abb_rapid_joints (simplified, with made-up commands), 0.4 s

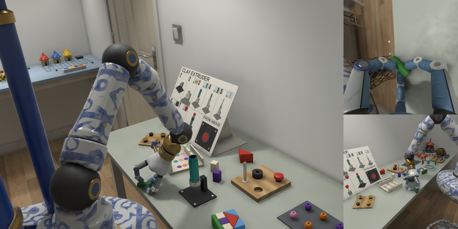R joints -65 44 -18 115 54 58 18, 186 343 809, -57 12 -81, 79 -18 -58, 20, tips 0 -19 132, 16 9 132, -15 8 133. Torso joints 511. Base. Camera 271 -634 1494, 3 92 -40, 99 -8 -9
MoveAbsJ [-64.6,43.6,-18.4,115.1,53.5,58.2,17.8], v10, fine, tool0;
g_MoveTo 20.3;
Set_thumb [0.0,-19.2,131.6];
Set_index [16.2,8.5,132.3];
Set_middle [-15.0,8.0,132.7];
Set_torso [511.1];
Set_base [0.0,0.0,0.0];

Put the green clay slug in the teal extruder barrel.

MoveAbsJ [-64.9,42.4,-18.7,115.3,52.8,58.8,18.7], v20, fine, tool0;
g_MoveTo 15.8;
Set_thumb [0.0,-19.1,131.4];
Set_index [12.7,7.4,130.1];
Set_middle [-11.3,6.7,130.4];
Set_base [-0.1,0.2,0.0];
